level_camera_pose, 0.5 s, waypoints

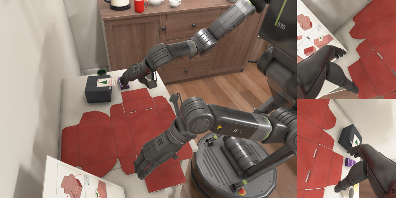R -51 567 695, 7 93 35, -99 3 11, 96, tips 15 -12 123, 21 106 124, 4 106 125, -13 107 122, -28 104 102. L 26 567 327, 7 100 2, 96 -7 27, 96, tips 15 12 123, 21 -106 124, 4 -106 125, -12 -107 122, -28 -104 102. Base. Camera 1444, 0 68 73, 100 0 0
R487642424507593535401503511096t500500500i500500500m500500500r500500500l500500500 L507642332507600502596493527096t500500500i500500500m500500500r500500500l500500500 B500500500

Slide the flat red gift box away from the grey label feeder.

R482659423508593536401504511096 L507658332507600502596493527096
